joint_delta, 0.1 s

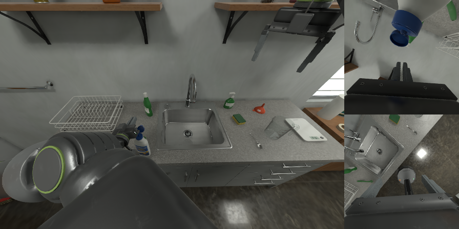R joints 122 -7 3 28 -115 33, 597 85 1514, 0 0 -100, 0 -100 0, 110. L joints -52 48 137 -59 -57 -57, 278 504 1188, 80 59 -11, -59 74 -33, 6. Torso joints 939. Camera 113 62 1652, 51 49 -71, 69 -72 0

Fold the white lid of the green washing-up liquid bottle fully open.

R501501498500500499500 L509562485522456628514
